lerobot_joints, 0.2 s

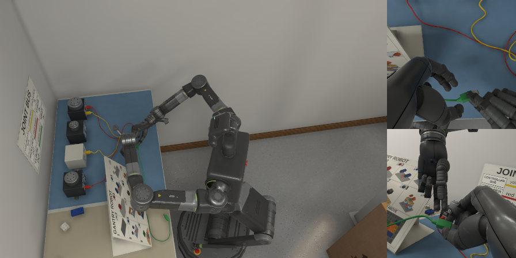R joints 99 51 -118 96 -141 -30 -113, 523 -84 145, 11 78 -62, 51 49 70, 2, tips 15 35 124, 16 58 125, 7 45 63, -10 42 56, -22 41 51. L joints 104 20 -92 83 -82 75 -58, 522 -37 175, -18 -71 -68, -53 -51 67, 31, tips 15 -24 124, 23 -70 125, 7 -70 125, -10 -40 66, -22 -39 60. Torso joints 278. Base. Camera 19 868 1652, 11 -60 -79, -97 -23 3
{"right_j1.pos": 99.0, "right_j2.pos": 51.2, "right_j3.pos": -118.0, "right_j4.pos": 95.9, "right_j5.pos": -141.0, "right_j6.pos": -29.6, "right_j7.pos": -113.0, "right_grip.pos": 2, "right_thumb_x.pos": 15.3, "right_thumb_y.pos": 34.6, "right_thumb_z.pos": 123.8, "right_index_x.pos": 15.9, "right_index_y.pos": 57.6, "right_index_z.pos": 125.1, "right_middle_x.pos": 6.8, "right_middle_y.pos": 45.2, "right_middle_z.pos": 63.0, "right_ring_x.pos": -9.9, "right_ring_y.pos": 42.2, "right_ring_z.pos": 56.2, "right_little_x.pos": -21.7, "right_little_y.pos": 41.0, "right_little_z.pos": 51.0, "left_j1.pos": 104.0, "left_j2.pos": 20.0, "left_j3.pos": -91.6, "left_j4.pos": 83.0, "left_j5.pos": -82.4, "left_j6.pos": 75.5, "left_j7.pos": -58.0, "left_grip.pos": 32, "left_thumb_x.pos": 15.2, "left_thumb_y.pos": -23.6, "left_thumb_z.pos": 124.3, "left_index_x.pos": 23.4, "left_index_y.pos": -69.9, "left_index_z.pos": 125.4, "left_middle_x.pos": 6.5, "left_middle_y.pos": -69.7, "left_middle_z.pos": 124.9, "left_ring_x.pos": -9.7, "left_ring_y.pos": -40.1, "left_ring_z.pos": 66.1, "left_little_x.pos": -21.5, "left_little_y.pos": -39.0, "left_little_z.pos": 59.5, "t1.pos": 278.0, "forward.pos": 0.0, "left.pos": 0.0, "turn_left.pos": 0.0}

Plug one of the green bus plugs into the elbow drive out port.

{"right_j1.pos": 99.0, "right_j2.pos": 51.3, "right_j3.pos": -118.0, "right_j4.pos": 96.0, "right_j5.pos": -141.0, "right_j6.pos": -29.6, "right_j7.pos": -113.1, "right_grip.pos": 0, "right_thumb_x.pos": 17.3, "right_thumb_y.pos": 53.5, "right_thumb_z.pos": 116.6, "right_index_x.pos": 19.3, "right_index_y.pos": 38.8, "right_index_z.pos": 117.3, "right_middle_x.pos": 6.7, "right_middle_y.pos": 44.4, "right_middle_z.pos": 63.4, "right_ring_x.pos": -10.1, "right_ring_y.pos": 42.4, "right_ring_z.pos": 56.0, "right_little_x.pos": -21.2, "right_little_y.pos": 40.6, "right_little_z.pos": 51.4, "left_j1.pos": 102.9, "left_j2.pos": 18.1, "left_j3.pos": -92.7, "left_j4.pos": 83.1, "left_j5.pos": -84.6, "left_j6.pos": 73.7, "left_j7.pos": -56.3, "left_grip.pos": 32, "left_thumb_x.pos": 15.4, "left_thumb_y.pos": -23.4, "left_thumb_z.pos": 124.3, "left_index_x.pos": 23.6, "left_index_y.pos": -69.5, "left_index_z.pos": 125.4, "left_middle_x.pos": 6.5, "left_middle_y.pos": -69.9, "left_middle_z.pos": 125.0, "left_ring_x.pos": -10.3, "left_ring_y.pos": -40.3, "left_ring_z.pos": 66.0, "left_little_x.pos": -21.3, "left_little_y.pos": -39.4, "left_little_z.pos": 59.5, "t1.pos": 278.0, "forward.pos": 0.0, "left.pos": 0.0, "turn_left.pos": 0.0}
